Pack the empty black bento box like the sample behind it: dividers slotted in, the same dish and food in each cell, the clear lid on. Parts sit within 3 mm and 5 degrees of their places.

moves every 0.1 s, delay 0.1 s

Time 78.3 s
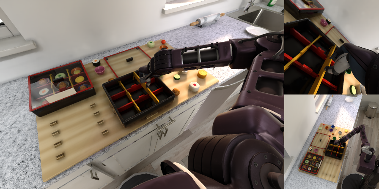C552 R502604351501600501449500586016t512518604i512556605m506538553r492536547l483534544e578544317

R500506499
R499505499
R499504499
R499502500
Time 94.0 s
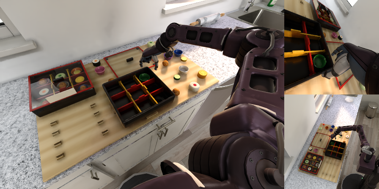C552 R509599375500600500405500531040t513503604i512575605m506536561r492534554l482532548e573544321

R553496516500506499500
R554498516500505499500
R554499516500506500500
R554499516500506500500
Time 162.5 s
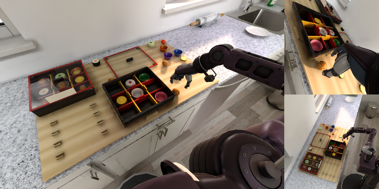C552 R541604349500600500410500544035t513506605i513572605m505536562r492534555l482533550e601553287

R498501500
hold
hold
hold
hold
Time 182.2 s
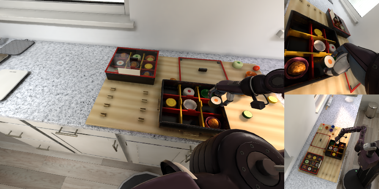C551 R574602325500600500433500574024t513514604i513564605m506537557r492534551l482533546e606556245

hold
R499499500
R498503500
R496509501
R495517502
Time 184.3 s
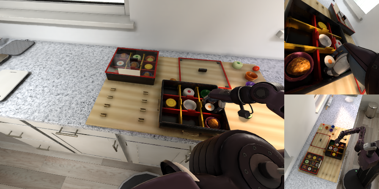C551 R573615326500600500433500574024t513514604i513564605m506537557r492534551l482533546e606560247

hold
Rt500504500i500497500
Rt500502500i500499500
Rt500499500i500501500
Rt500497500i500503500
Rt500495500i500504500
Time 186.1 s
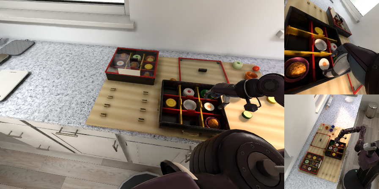C551 R573605326500600500433500575033t513508604i513571605m506537562r492534555l482533549e607557247

R483479541500504500500
R480487550500504500500
R478493555500503499500
R478496555500502499500
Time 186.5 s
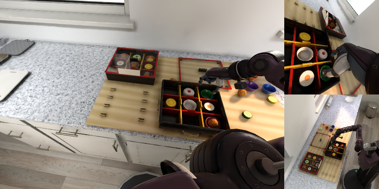C551 R567598342500600500437500578033t513508604i513571605m506537562r492534556l482533549e607554261

R479497552
R480498549501502500500
R484499539
R488499529
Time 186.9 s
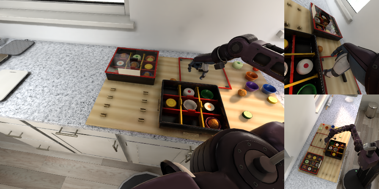C552 R559597361500600499439500579033t513508604i513571605m506537562r492534556l482533549e603551282

R493500518
R495500511
R497500504500501500500
hold
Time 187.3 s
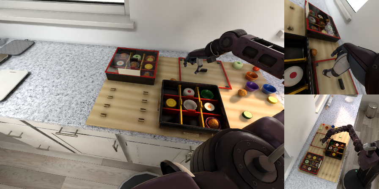C552 R557597368500600500439500579033t513508604i513571605m506537562r492534556l482533549e600551290

hold
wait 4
R500499499
hold
hold
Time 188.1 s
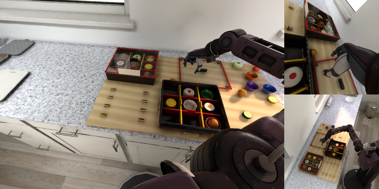C552 R557597368500600500440500580033t513508604i513571605m506537562r492534556l482533549e600551291

R499500500
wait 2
B497497500
B492491500
B485483500
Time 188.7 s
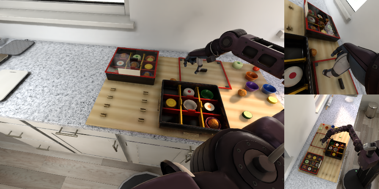C552 R557597368500600500440500580033t513508604i513571605m506537562r492534556l482533549e600551290

B479475499
B472467499
B467461500
B462456500
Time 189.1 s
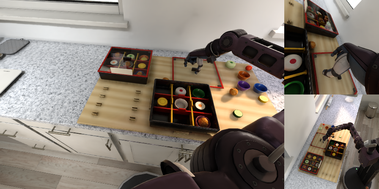C552 R558597368500600500440500580033t513508604i513571605m506537562r492534556l482533549e601551291

B458451500
B456448499
B453445499
B453444499
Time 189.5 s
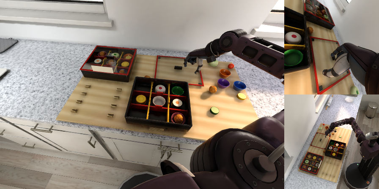C551 R557597368500600500440500580033t513508604i513571605m506537562r492534556l482533549e600551291

B454446500
B455447500
B456449500
B460453500
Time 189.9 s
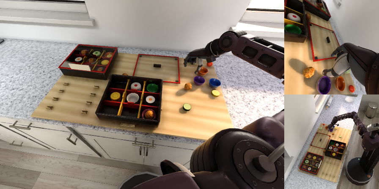C552 R557597368500600500440500580033t513508604i513571605m506537562r492534556l482533549e600551290

B464458500
B469464500
B475471499
B481478499
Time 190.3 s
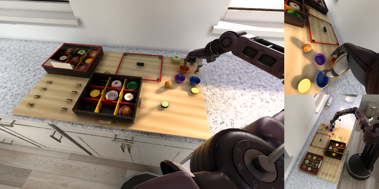C551 R556597368499600500440500580033t513508604i513571605m506537562r492534556l482533549e599551291

B487485500
hold
hold
hold
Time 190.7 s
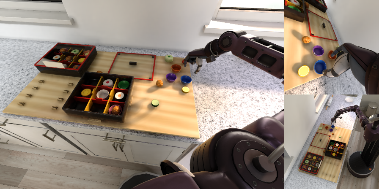C551 R556597368500600500440500580033t513508604i513571605m506537562r492534556l482533549e599551291

hold
hold
hold
hold
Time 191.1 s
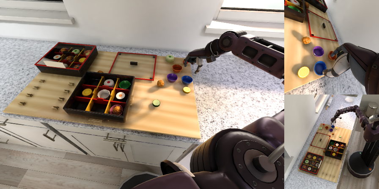C552 R557597368500600500440500580033t513508604i513571605m506537562r492534556l482533549e600551291

hold
hold
hold
hold
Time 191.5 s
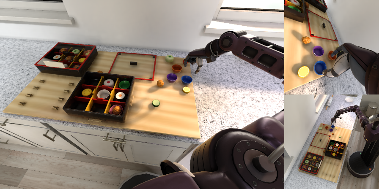C552 R557597368500600500440500580033t513508604i513571605m506537562r492534556l482533549e600551291

R500507501t500492500i500508500
R500515502
R500525503
R500529503
R500531503
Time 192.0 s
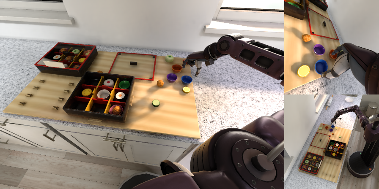C551 R557602369500600500440500580044t513501604i513578605m506537562r492534556l482533549e599551292

R500529502
R499523500t499500500
R499517499
R499511499
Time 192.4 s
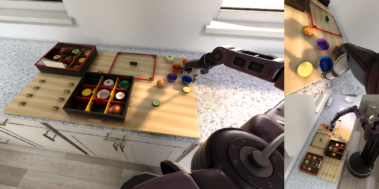C552 R558613370500600499440500580046t513500604i513579605m506537562r492534556l482533549e598551294

R499507500
hold
hold
hold
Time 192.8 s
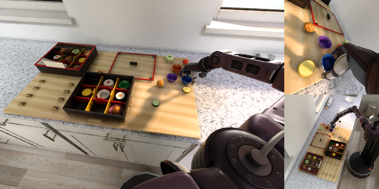C552 R558617370500600500440500580046t512500604i513579605m506537562r492534556l482533549e598551295

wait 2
R499500499
Rt500506500i500494500
hold
Rt500506500i500494500
Rt500505500i500494500
Rt500505500i500494500
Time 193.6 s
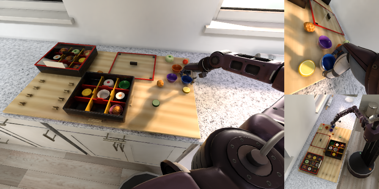C552 R558617370500600500440500580036t512506604i513572605m506537562r492534556l482533549e598551295

Rt501501500i500498500
Rt501506500i501494500m500500499r500500498l500500499
Ri500494500m500500497l500500498
Rt500507500i500493500r500500497
R498498499t500507500m500500497l501500498
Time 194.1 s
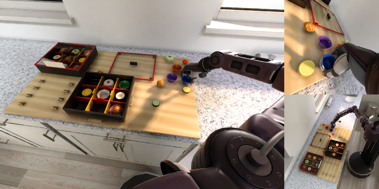C552 R558617370500600500440500580035t513506604i513571605m506537561r492534554l482533549e598551295

R498496499m500500497r500500498l501501498
R499490500r499500498
R499483500
R499477499
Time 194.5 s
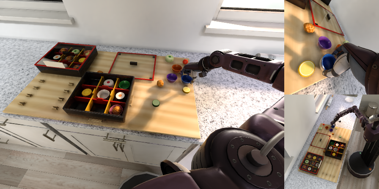C552 R557615370500600500440500580035t513507604i512570605m506537557r492534551l482534546e598551295

R498473499m500500499r500501499l500500499
R493469499
R485468499
R467475498
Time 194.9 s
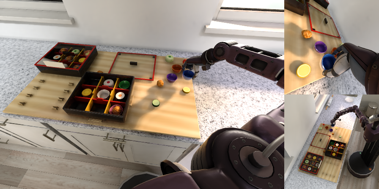C551 R557606370500600500440500580035t513507604i512570605m506537556r492535550l482534545e599550293

R450485498
R439492497
R437495497
R437496497501499500500
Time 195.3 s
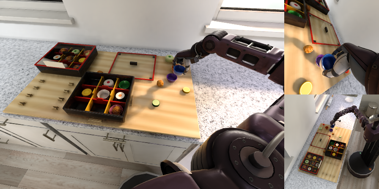C551 R541599369500600500440500580035t513507604i512570605m506537556r492535550l482534545e595550299

R437498497
R438498497
R437499496
R438499496
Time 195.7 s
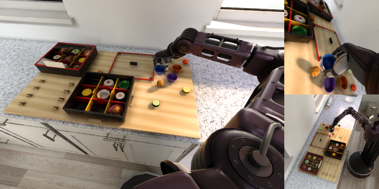C552 R517598369500600500439500579035t513507604i512570605m506537556r492535550l482534545e586551311

R438499496e460495532
R438499497e455493531
R438498497t499507500i501493500r500500499e453494527
R439500496e451499524
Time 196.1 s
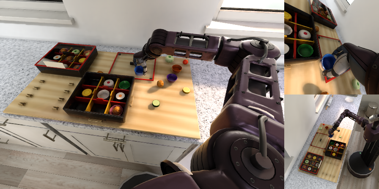C552 R493598367500600500439500579035t513507604i512570605m506537556r492535550l482534545e570550323

R439499496
R439499496
R438499496
R438499496
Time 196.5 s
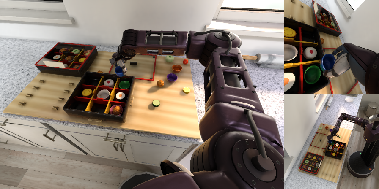C552 R470598367500600500439500579034t511507604i513570605m506537556r492535549l482534545e550550332

R438499496e441500506
R441500496e443499502
R446502496e448501497
R460508497e461505496
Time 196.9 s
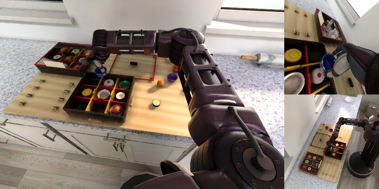C552 R447598366501600500439500579034t511507604i513570605m506537556r492535549l482534545e528550334

R475512498
R490513499t501507500
R496509498
hold
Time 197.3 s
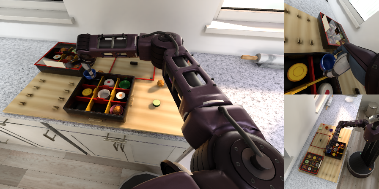C552 R436601365500600500439500579034t511507604i513570605m506537556r492535549l482534545e517552333

R500501498500499500500
hold
hold
hold
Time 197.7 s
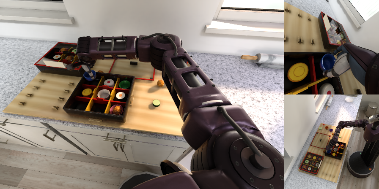C552 R435603365500600500438500579034t512507604i513570605m506537556r492535549l482534545e516553333

R500506499
R501513500
R501521500
R500522499t502507500
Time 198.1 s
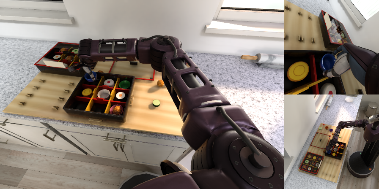C552 R436606365500600500438500579034t512507604i513570605m506537556r492535549l482534545e516554333

R500520498
R500515498
R500510499
R499506499
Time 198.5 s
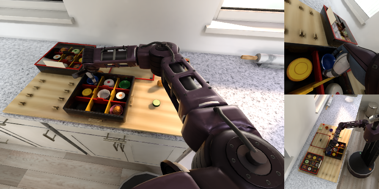C552 R436614365500600500438500579034t513507604i513570605m506537556r492535549l482534545e516558332

R499503499
hold
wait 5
R500498498
hold
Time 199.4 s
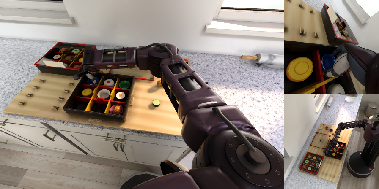C552 R436615365500600500438500579034t513507604i513570605m506537556r492535549l482534545e516560332

hold
hold
Rt499505500i500495500
Rt500502500i500498500
Rt500499500i500501500
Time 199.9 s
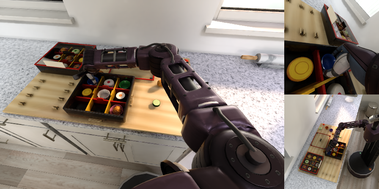C552 R436615365500600500438500579035t513506604i513570605m506537556r492535549l482534545e516559332

Rt500497500i500503500
Rt500496500i500504500
hold
R499498498t500499500m500500503r500500502l500500501
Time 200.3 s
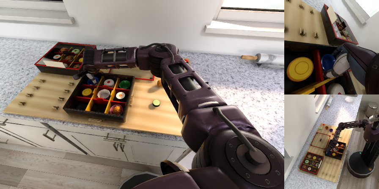C552 R436615365500600500438500579039t513504604i513573606m506537556r492535549l482534545e516560332

R499490498i500501500m500500504l500499503
R500480498m500500505l500499503
R500470499r500500502l500499503e502483502
R503466500m500500502e506480502
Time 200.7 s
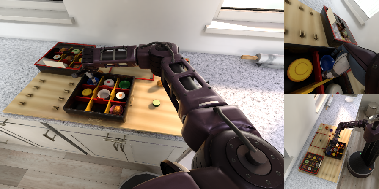C552 R436611365500600500438500579041t513503604i513575606m506537560r492535551l482533547e516558332

R517469503m500500501r500500502e518481504
R535475507r500500502l501500501e536485505
R551484511500501500500m500500501
R558489513
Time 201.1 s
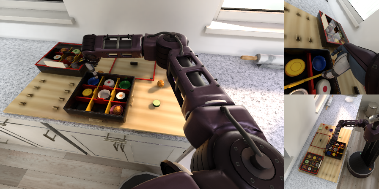C552 R442600367500600500438500579041t513503604i513575606m506537562r492534554l482533549e523551334

R559495513r500499501
R559497513
R559498513
R560498514e550498488
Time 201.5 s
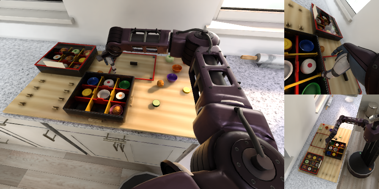C552 R464598372500600500439499579041t513503604i513575606m506537562r492534555l482533550e543551333

R560498514e547497486
R560499513e545498483
R560500513e541500482
R559499513
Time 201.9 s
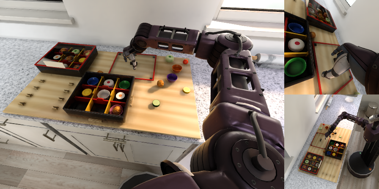C552 R487597378500600500439500579041t513503604i513575606m506537562r492534555l482533550e561550328

R560499514
R560499514
R560499514
R560499514
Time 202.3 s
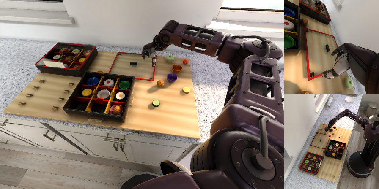C552 R510597383500600500439500579041t513503604i513575606m506537562r492534555l482533550e575551320

R560500513
R559500513
R556502513
R551506512
